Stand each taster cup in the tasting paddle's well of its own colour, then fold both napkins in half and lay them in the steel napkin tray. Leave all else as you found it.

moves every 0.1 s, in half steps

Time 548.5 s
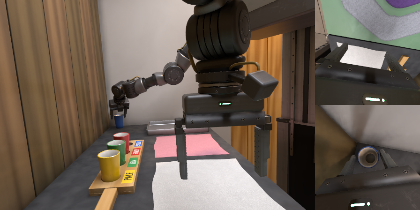C506 R433550536476581554592500540069e517489488 L520538319500600500400500505110e558444280

R491534523500500500480
R493522513
hold
R500502500
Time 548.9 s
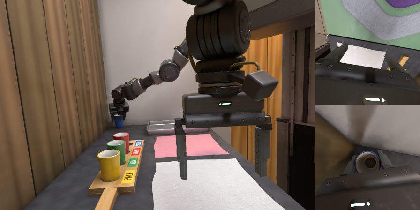C506 R432555539477581554592500540057e513486488 L520538319500600500400500505110e558444280

hold
hold
R500502498500500500492
hold
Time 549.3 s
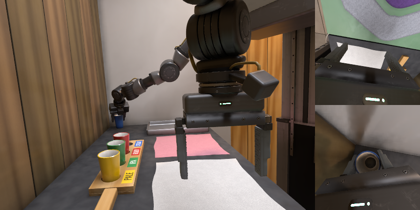C506 R432555539476581554592500540057e514486488 L520538319500600500400500505110e558444280

hold
R500502500
hold
R500488500
R500464500
R502440488500496500500
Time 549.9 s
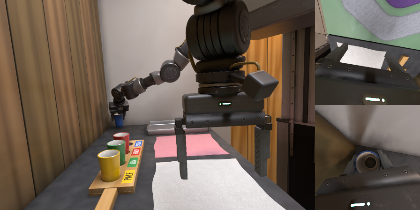C506 R432552539476581554592500540057e515487488 L520538319500600500400500505110e558444280

R509430467500490500500
R516444438500484500500
R522470413502476500500
R525494397502472500500
